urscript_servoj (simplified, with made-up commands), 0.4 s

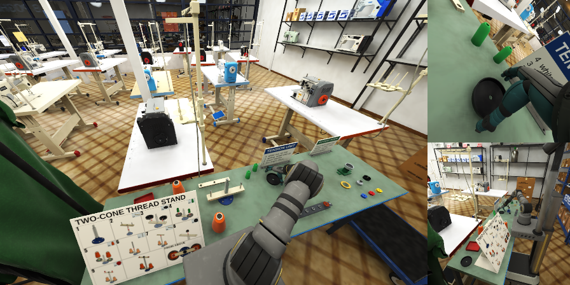R joints 65 64 4 68 45 49 -106, 390 -415 21, 0 1 -100, 98 21 0, 81, tips 13 -19 98, 18 98 99, 3 98 100. Torso joints 560. Base. Camera 19 127 763, 72 -27 -64, -36 -93 0
servoj([1.1417, 1.1109, 0.0701, 1.1781, 0.7859, 0.8519, -1.8543])
rq_move(0)
set_thumb([0.013, -0.019, 0.098])
set_index([0.018, 0.098, 0.099])
set_middle([0.003, 0.098, 0.100])
set_torso([0.560])
set_base([0.000, 0.000, 0.0000])

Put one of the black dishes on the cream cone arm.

servoj([1.1455, 1.1355, 0.0749, 1.1672, 0.7892, 0.8407, -1.8675])
set_base([0.000, 0.000, 0.0001])
